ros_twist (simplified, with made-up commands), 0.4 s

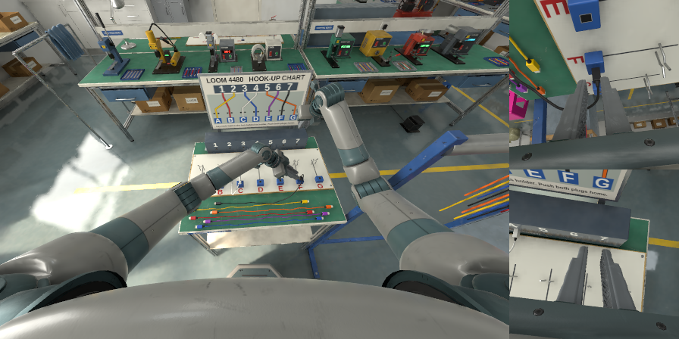R 761 -231 1061, 50 4 -87, 7 -100 0, 19. L 596 -207 888, 5 -69 -72, 100 7 1, 19. Base. Head 0 54. Camera 130 -2 1594, 58 0 -82, 0 -100 0

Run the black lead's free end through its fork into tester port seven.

right_twist: {linear: {x: 0.000, y: 0.001, z: 0.000}, angular: {x: 0.00, y: 0.00, z: 0.00}}
right_gripper: {position: 0.019}
left_twist: {linear: {x: -0.142, y: 0.183, z: 0.084}, angular: {x: 0.43, y: 0.01, z: -0.04}}
left_gripper: {position: 0.019}
cmd_vel: {linear: {x: 0.000, y: 0.000}, angular: {z: 0.000}}
head: {pan: 0.00, tilt: 0.00}
